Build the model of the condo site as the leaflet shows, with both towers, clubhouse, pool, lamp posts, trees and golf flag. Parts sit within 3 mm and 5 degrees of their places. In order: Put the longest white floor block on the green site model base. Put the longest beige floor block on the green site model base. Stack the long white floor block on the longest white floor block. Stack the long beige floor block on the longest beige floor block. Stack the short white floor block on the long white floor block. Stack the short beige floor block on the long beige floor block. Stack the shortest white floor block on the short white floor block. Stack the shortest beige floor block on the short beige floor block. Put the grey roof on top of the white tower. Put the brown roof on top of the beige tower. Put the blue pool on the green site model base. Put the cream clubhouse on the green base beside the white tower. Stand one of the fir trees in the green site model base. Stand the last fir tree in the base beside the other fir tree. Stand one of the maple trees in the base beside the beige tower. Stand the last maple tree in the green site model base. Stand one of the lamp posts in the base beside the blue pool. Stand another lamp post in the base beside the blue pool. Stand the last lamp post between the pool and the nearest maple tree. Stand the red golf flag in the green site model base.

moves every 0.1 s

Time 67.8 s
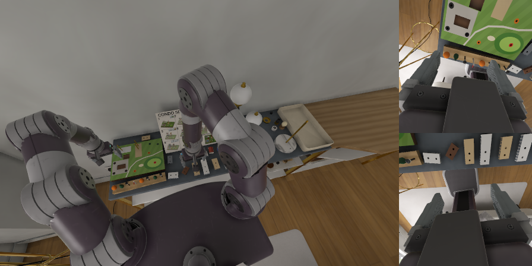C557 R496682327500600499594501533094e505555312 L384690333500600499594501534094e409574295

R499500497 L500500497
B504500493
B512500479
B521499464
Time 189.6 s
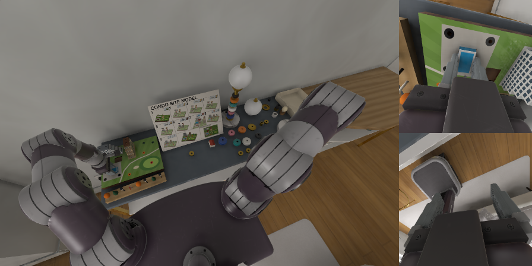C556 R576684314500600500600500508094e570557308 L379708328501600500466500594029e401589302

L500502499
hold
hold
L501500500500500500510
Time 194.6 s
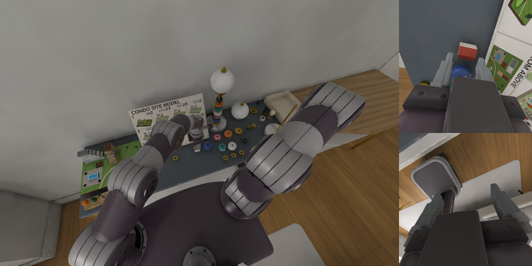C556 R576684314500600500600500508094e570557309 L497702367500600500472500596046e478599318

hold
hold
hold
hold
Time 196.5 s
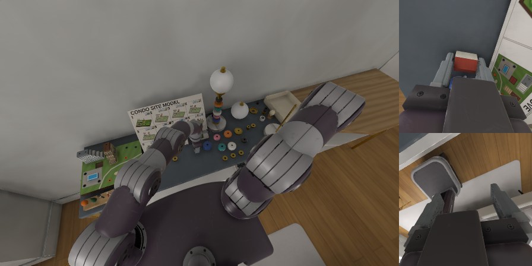C556 R576684314500600500600500508094e570557308 L496713367500600500475500597046e477609319

L500499499500500500460
L499499499500500500461
hold
L499496499
L500490498
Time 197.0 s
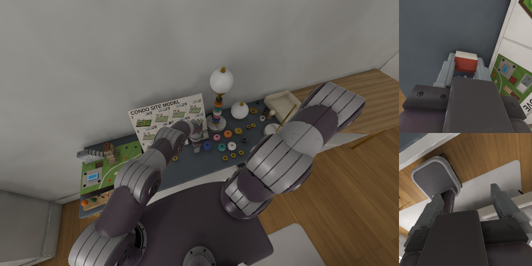C556 R576684314500600500600500508094e570557308 L496713367500600500475500597039e477609319

L498481498
L495471498500501500500
L482469495500506500500
L461477491500512500500
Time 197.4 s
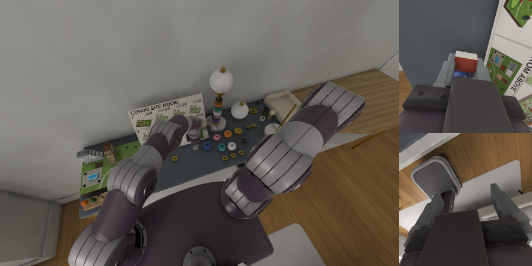C556 R576684314500600500600500508094e569557308 L492703367500600500479500598039e474597319

L445486488500516501500
L439491487499517501500
L438493487499518501500
L439494487500518501500
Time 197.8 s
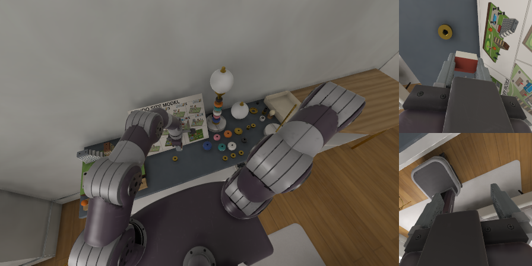C556 R576684314500600500600500508094e570557308 L468698362501600500504500600039e460586319

L439494486500518501500
L439494486500518501500
L438494487500518501500
L438494487500518501500
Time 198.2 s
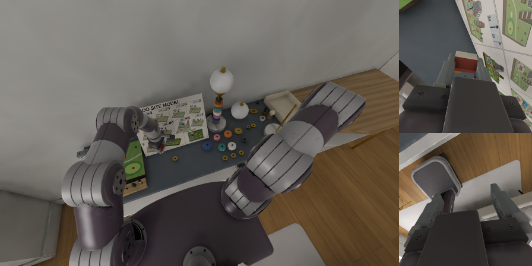C556 R576684314500600500600500508094e570557309 L443696356501600501530499595039e444580317

L438494487499518501500
L438494486499518502500
L438494486500518502500
L439494486500518501500
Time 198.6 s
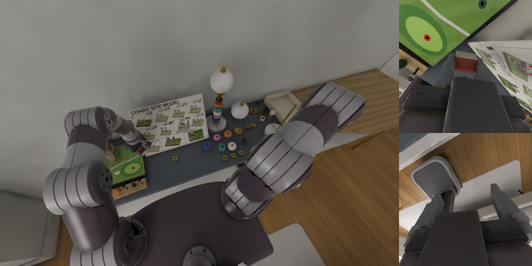C556 R576684314500600500600500508094e570557309 L417693351501600500554499584039e428578313

L438494487500518501500
L438494487500519501500
L438494486500518501500
L438494486500518501500
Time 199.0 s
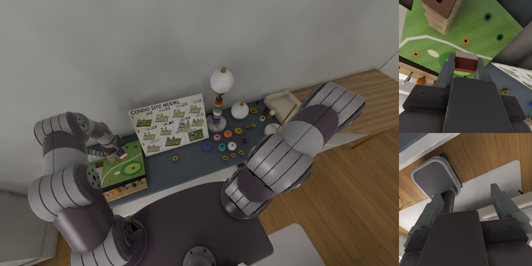C556 R576684314500600500600500508094e570557309 L391691345501600500575499566039e413579308

L438495487500518502500
L438497487499518502500
L443508487499517501500
L450525489500515501500
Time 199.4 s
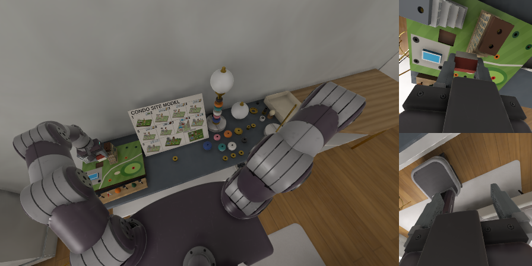C556 R576684314500600500600500508094e571557309 L366691340501600500590499544039e399586303

L463533492501511501500
L478530494501507501500
L489520496
L497508498500501501500
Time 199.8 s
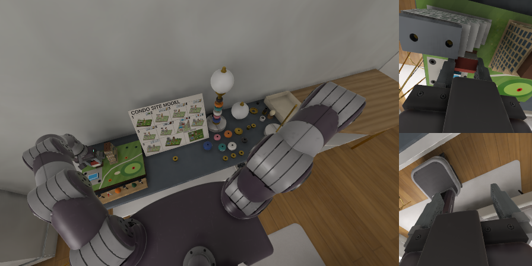C556 R577684314500600500600500508094e571557309 L355703337501600500594499534039e393600301

L500501499
hold
hold
hold
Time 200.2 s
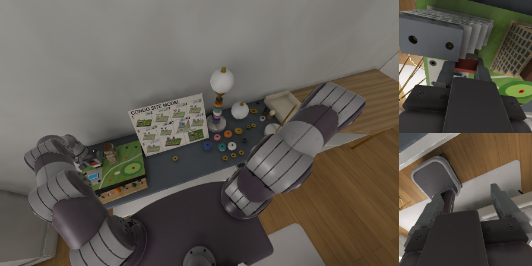C556 R577684314500600500600500508094e571557309 L355704337501600500594499534039e393601301

L503501501504500499500
L506503501508500498500
L504503500508499498500
L501503499506499498500
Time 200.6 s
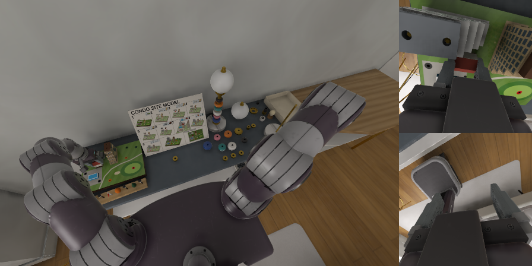C556 R576684314500600500600500508094e570557309 L356705338503600509594494534039e392600299

L501504498
L500503499
L499501498501500500500
L499500496500500500500
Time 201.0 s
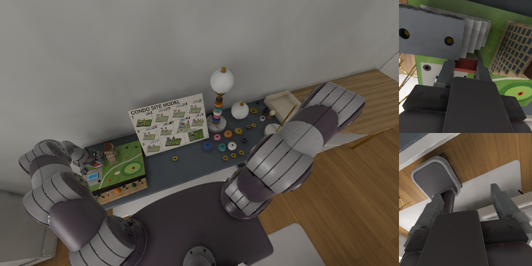C556 R577684314500600500600500508094e571557309 L356707337504599511594492534039e391601298

L499500497496500502500
L500501499492500503500
L500501500492500503500
L501502500495500502500
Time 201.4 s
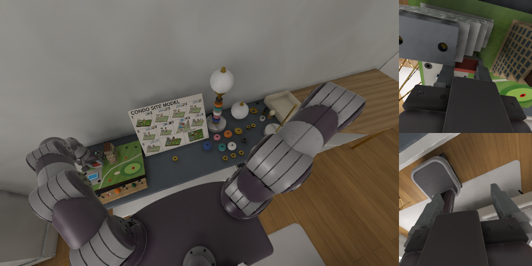C556 R576684314500600500600500508094e570557308 L356707337500600501594499535039e392603301

L501502500497500501500
L501502500
hold
hold
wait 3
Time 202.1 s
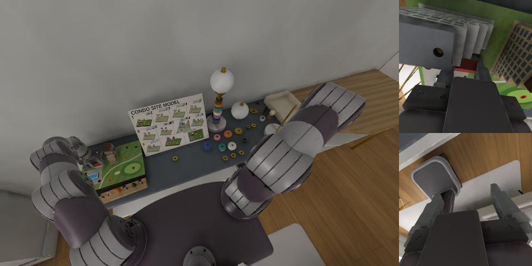C556 R577684314500600500600500508094e571557309 L356708338500600500594500534039e393604302

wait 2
L501500500501500500510
L501500500501500500507
hold
L500499499500500500500
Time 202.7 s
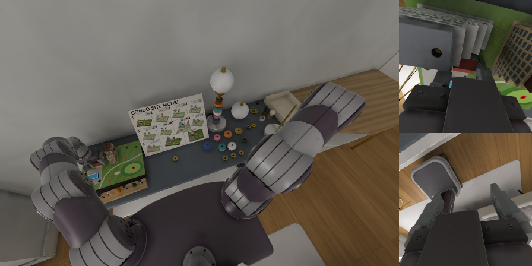C556 R577684314500600500600500508094e571557309 L356708338500600500594500534046e393604302

hold
L500499499
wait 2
L500483499
L501468496500502500500
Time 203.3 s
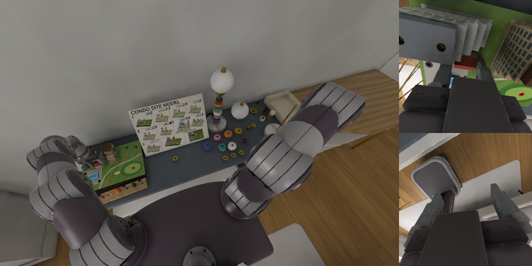C556 R577684314500600500600500508094e571557308 L356704337500600500594500534046e393602301

L504466483500510500500
L508474467500520500484
L511485453499527500500
L512493446499531500500
